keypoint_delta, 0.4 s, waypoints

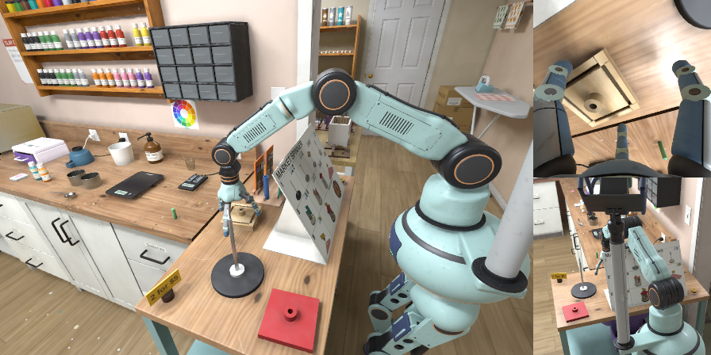R -136 551 703, 0 100 0, -96 0 -26, 142, tips 0 -82 147, 71 41 146, -71 41 147. Base. Camera 603, -2 49 87, 100 5 0

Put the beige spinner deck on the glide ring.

R500527499t500500501i500500500m500500500
